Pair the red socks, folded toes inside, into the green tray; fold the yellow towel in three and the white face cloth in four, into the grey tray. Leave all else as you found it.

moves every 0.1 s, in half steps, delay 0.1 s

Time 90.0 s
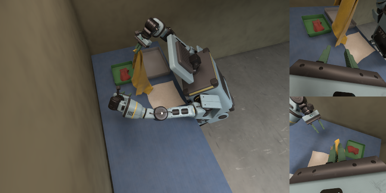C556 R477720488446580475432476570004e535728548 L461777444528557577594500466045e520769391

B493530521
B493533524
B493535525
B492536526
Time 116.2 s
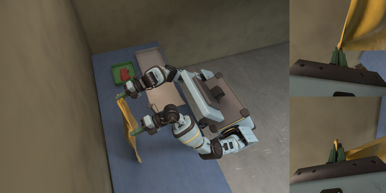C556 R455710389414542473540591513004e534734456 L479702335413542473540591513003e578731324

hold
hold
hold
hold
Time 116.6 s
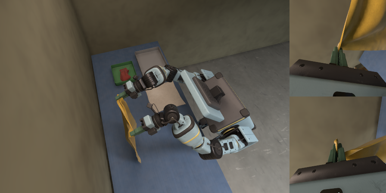C556 R455710389414542473540591513004e534734456 L479702335413542473540591513003e578731324

hold
hold
hold
hold
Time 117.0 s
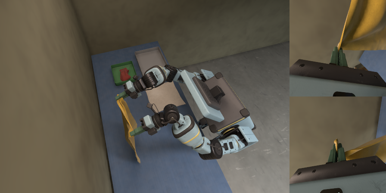C556 R455710389413542473540591513004e534734456 L479702335413542473540591513003e578731324

hold
hold
hold
hold
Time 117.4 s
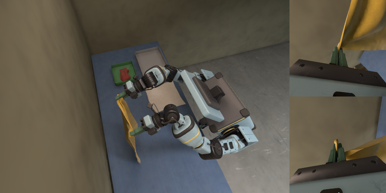C556 R455710389414542473540591513004e534734456 L479702335413542473540591513003e578731324

hold
hold
hold
R517526507502502494500 L516524503502500492500
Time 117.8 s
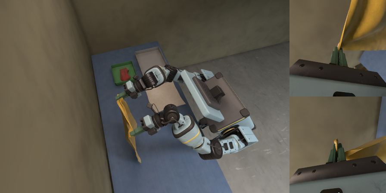C556 R455710389413542473540591513004e534734456 L479702335413542473540591513003e578731324

R536550514504502487500 L534548511504500487500
R553552519504500480500 L549550516506500483500
R564540523505500478500 L559540519507500479500
R574528526507500479500 L567528520507500477500
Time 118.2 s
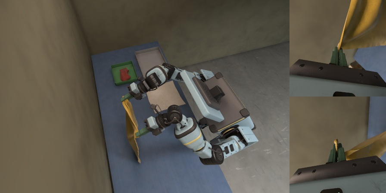C556 R463719391418551475549586515004e532736462 L487710338418551475549586515003e579733318

R578524525507500477500 L568522522507500477500
R578528525509500473500 L568526522508498475500e516490490
R575536527509500471500 L568538522509498473500
R576546525511500468500 L570548523511500468500
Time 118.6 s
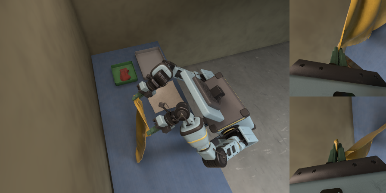C556 R479725397427565478562576519004e531735469 L501716342428565477562576520003e582732314

R576556525512500464500 L570558523512500464500
R574564524512500462500e494508513 L568564522512500462500
R570564523512500462500e500500519 L565566521512500462500e502510486
R567564522512500462500e503494522 L561566520512500462500e514500483
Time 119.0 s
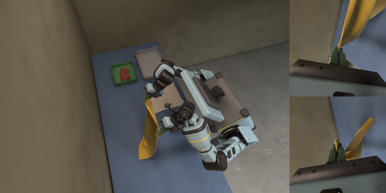C556 R496739402448584484580554524004e530737474 L517730347449584484580554525003e582735310

R565564521513500460500e501498517 L561564520512500462500e518494483
R561564520513498460500e499500516 L560564522514500463500e518496483
R559566519513498460500e495508515 L558566521515500461500e514504482
R561568520512500464500e491518516 L558568521514500463500e507514479
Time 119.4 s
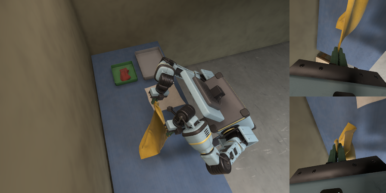C556 R510752406473596492592528528004e530737478 L530744351473596491591528529003e586735306

R563570520511500466500e493514521 L562570522511500466500e502524475
R567572522510500470500e494516525 L567574522510500470500e501532471
R568574522509500473500e488526525 L568576522509500473500e504536470
R570576523508500475500e484536522 L568576524508500475500e504536470
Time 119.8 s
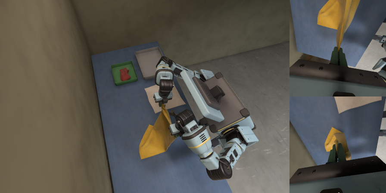C556 R522766410492600498595509529004e529740482 L542758354492600497595508530003e587739302

R568578522508500475500e485538520 L570576525508500475500e503536472
R568576522508500475500e486538518 L570576525510500476500e502538473
R567574520508500475500e487538515 L568576524510500476500e504536476
R560568517507500477500e487536513 L561568520507500477500
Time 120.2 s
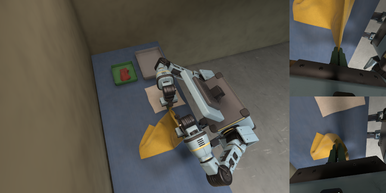C556 R538784415511599504595489529004e525749487 L558776359511599503595489530003e588748294

R549556516506500481500 L549554516506500481500
R530532510502500488500 L530532512
L511512506502500494500
hold
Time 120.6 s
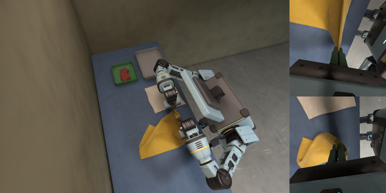C556 R545792417519598506594480528004e524753489 L565784362519598506593480530003e588752292

hold
R500500500503498499500
hold
hold
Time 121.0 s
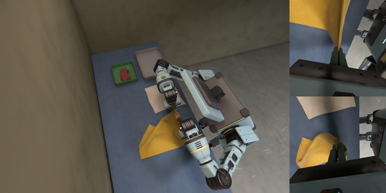C556 R545792417520598507593479529004e524754488 L565784362520598506593479529003e588752292

hold
R496496499 L496496499
R477472494496500507500 L478476495498500508500
R455448490493498515500 L457452490495498515500
R441432487493496521500 L446438487493498521500
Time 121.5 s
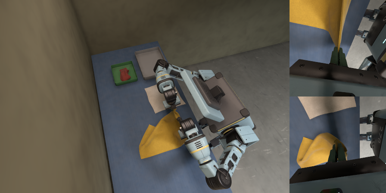C556 R542788416516599505594483529004e525751488 L562780361516599505594483530003e587750294

R436426483493496523500 L440434485493498523500
R434424483493498523500e516460488 L436432483491496522500
R432424482493498523500e517460487 L435430485491496522500e499458529
R432424484492496525500e516464484 L437432486490496524500
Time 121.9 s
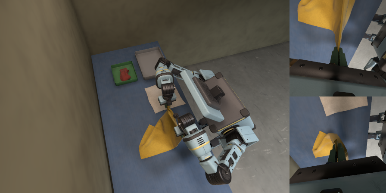C556 R528772413501600500595499532004e528743485 L549766358501600500595500532003e586742300

R432424484491494527500e516468484 L437432486489496526500
R432426484489494526500e515470486 L437436486489494528500
R430430483489490528500 L439438488489494528500
R428432483488486532500 L442440490486492529500
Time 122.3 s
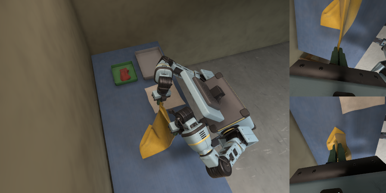C556 R513756410483598493592518535004e530737481 L535751355482598493592519535003e586734307

R428432483489484534500 L442442492486490531500
R427432485487484534500 L444444492485490533500
R425434484487482534500 L444444492483490532500
R424434482486482536500 L442446492483490532500
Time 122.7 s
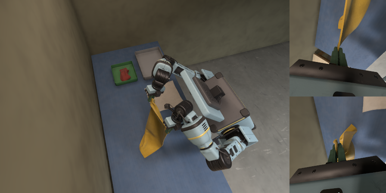C556 R499743407465592484582539542004e532734479 L525740354465592483584539538003e586730312

R424436482487484534500 L442446492483490532500
R424442482488484532500 L444450490484490530500e503478530
R426452482489484532500 L444454492484492529500e500482532
R426460482490484530500 L444460492486492525500e496488532
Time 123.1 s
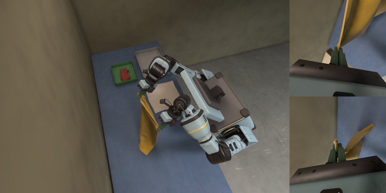C556 R483730404448580471565559547004e533732477 L513729353447580470570561538003e585725319

R425466480489486528500 L444464492486492523500
R423470479489486526500 L444466492486492523500
R425474480490486524500 L444468492484492522500
R425474480489486526500 L444468492484492522500e478506537
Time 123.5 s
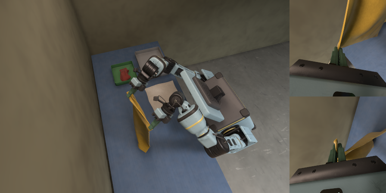C556 R467722400437566460546574549004e532733474 L500721351437566459556575535003e583723327

R425474480489486526500 L444468492485490520500e475514538
R430478482490488524500 L447472493487492519500e473514538
R440480483491490520500 L456476494488494517500e477514532
R464488488496494513500 L475484494492496512500e486510517
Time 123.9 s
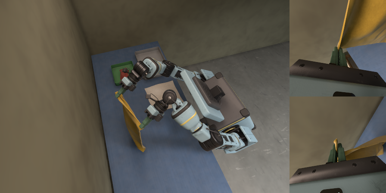C556 R450716396430551449526584548004e531736466 L487714350431551449541586530003e577726338

R487494496498498506500 L492494498
hold
hold
hold
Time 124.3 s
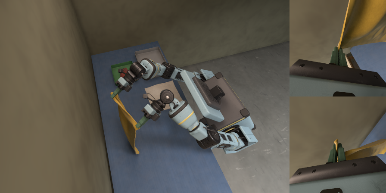C556 R447715395430547447522585547004e531736464 L485712349430547447538588528003e576726338

hold
hold
hold
hold
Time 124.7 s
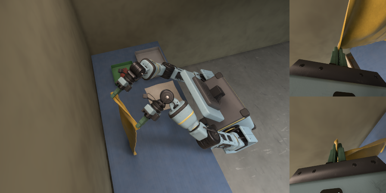C556 R447715395430547447522585547004e531736465 L485712349430547447538588528003e576726338

R500500500499498502500
hold
hold
hold
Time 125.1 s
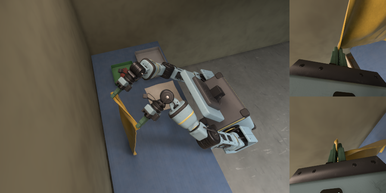C556 R447715395430547447521586547004e531736465 L485712349430547447538588528003e576726338

hold
hold
hold
hold
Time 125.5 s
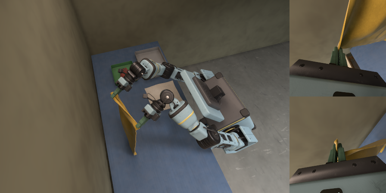C556 R447715395430547446521586547004e531736465 L485712349430547447538588528003e576726338

hold
hold
hold
hold
